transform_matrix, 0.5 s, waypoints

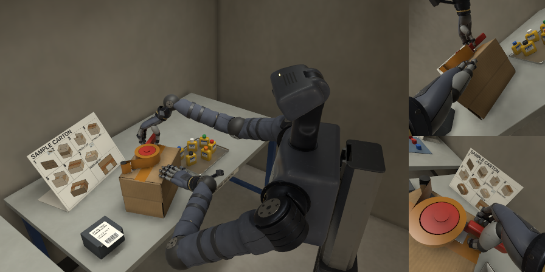R 715 -312 227, -3 20 -98, 99 16 0, 46, tips 15 16 124, 21 77 125, 4 77 125, -13 78 122, -27 82 110. L 513 -169 136, 40 -20 -90, -80 40 -45, 30, tips 56 -104 74, 27 -144 96, 4 -154 102, -18 -145 97, -40 -123 85. Base. Camera 44 827 1088, 28 -79 -54, -95 -32 -2
right matrix: -0.161 0.986 -0.030 0.715 0.966 0.164 0.201 -0.312 0.203 0.003 -0.979 0.227; gripper: 0.046; thumb: 0.015 0.016 0.124; index: 0.021 0.077 0.125; middle: 0.004 0.077 0.125; ring: -0.013 0.078 0.122; little: -0.027 0.082 0.110
left matrix: -0.450 -0.800 0.397 0.513 -0.893 0.402 -0.203 -0.169 0.003 -0.446 -0.895 0.136; gripper: 0.030; thumb: 0.056 -0.104 0.074; index: 0.027 -0.144 0.096; middle: 0.004 -0.154 0.102; ring: -0.018 -0.145 0.097; little: -0.040 -0.123 0.085
base: 0.000 0.000 0.000

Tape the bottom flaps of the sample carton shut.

right matrix: -0.161 0.986 -0.031 0.715 0.966 0.164 0.201 -0.313 0.203 0.003 -0.979 0.227; gripper: 0.032; thumb: 0.015 0.022 0.124; index: 0.021 0.069 0.125; middle: 0.004 0.068 0.125; ring: -0.013 0.067 0.122; little: -0.027 0.076 0.110
left matrix: -0.449 -0.811 0.375 0.513 -0.893 0.405 -0.194 -0.168 0.005 -0.422 -0.906 0.130; gripper: 0.015; index: 0.026 -0.142 0.099; middle: 0.005 -0.147 0.109; ring: -0.018 -0.142 0.101; little: -0.039 -0.123 0.085
